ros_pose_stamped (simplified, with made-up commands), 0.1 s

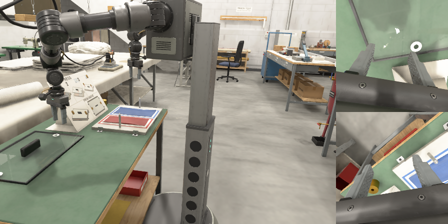R 453 -372 207, 1 0 -100, -95 32 0, 70. L 500 356 115, 0 -1 -100, 97 -26 0, 59. Base. Camera -355 1291 553, 30 -90 -31, -95 -32 3
right_pose: {position: {x: 0.4534, y: -0.3722, z: 0.2072}, orientation: {x: -0.585, y: 0.811, z: -0.001, w: 0.003}}
right_gripper: {position: 0.0704}
left_pose: {position: {x: 0.5003, y: 0.3557, z: 0.1153}, orientation: {x: 0.794, y: 0.608, z: -0.003, w: 0.001}}
left_gripper: {position: 0.0595}
base: {forward: 0.0000, left: 0.0000, turn_left: 0.000}

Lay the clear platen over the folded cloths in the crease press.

right_pose: {position: {x: 0.4534, y: -0.3720, z: 0.2070}, orientation: {x: -0.585, y: 0.811, z: -0.001, w: 0.003}}
left_pose: {position: {x: 0.5129, y: 0.4107, z: 0.1072}, orientation: {x: 0.744, y: 0.668, z: -0.002, w: 0.002}}
